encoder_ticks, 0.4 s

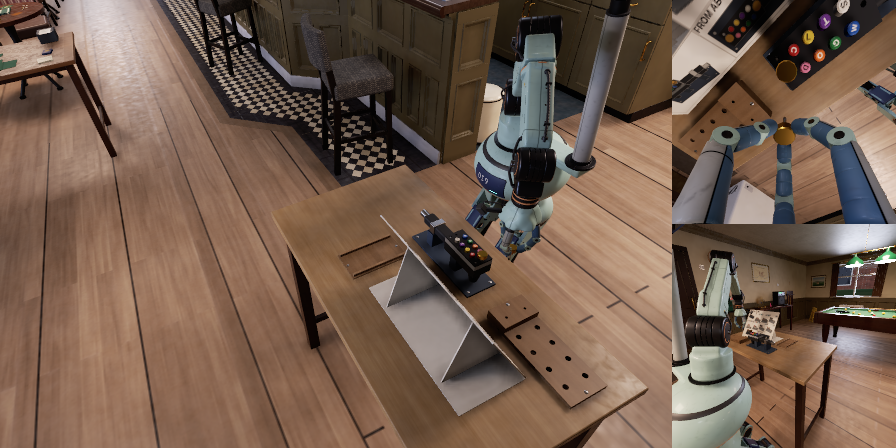R joints -46 31 86 -7 57 -149, 382 398 172, 1 1 -100, -95 -31 -1, 21, tips 0 -17 146, 16 9 146, -17 10 146. Torso joints 277. Base. Camera 1092 913 1003, -30 -68 -67, -88 47 -8
1526,2406,3025,1971,2692,357,21,0,-17,146,16,9,146,-17,10,146,277,0,0,2048

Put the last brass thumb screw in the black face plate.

1616,2297,3147,1978,2678,261,6,0,-7,142,2,1,140,-6,3,140,277,0,0,2048
